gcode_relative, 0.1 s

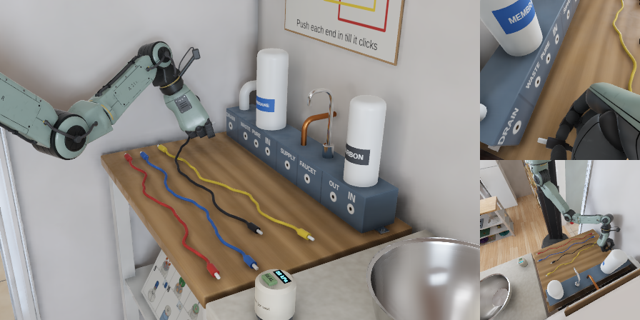R 572 558 906, 26 65 -72, 38 -75 -54, 2, tips 22 39 129, 25 65 131, 8 54 76, -14 52 67. Base. Camera 568 -889 1465, 6 91 -41, 100 -7 0

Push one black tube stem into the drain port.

G91 G1 X8.6 Y3.8 Z-2.6 A0.2 B0.2 C-0.4 S0.0
